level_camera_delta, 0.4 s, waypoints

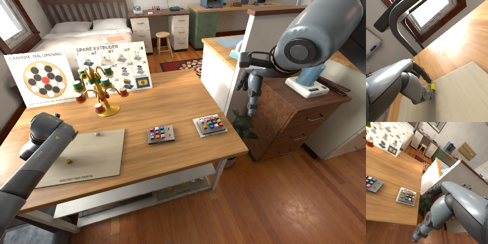R 183 264 351, 0 100 0, 7 0 100, 96, tips 17 -13 122, 29 106 124, 6 107 125, -18 107 121. L -601 580 345, -5 100 -2, 94 5 34, 8, tips 17 -29 124, 25 -64 125, 6 -44 75, -13 -40 67. Camera 1406, 0 72 69, 100 0 0

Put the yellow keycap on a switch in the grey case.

R500500500 L500499500500500500493t500496500i500505500m500500500r500500499
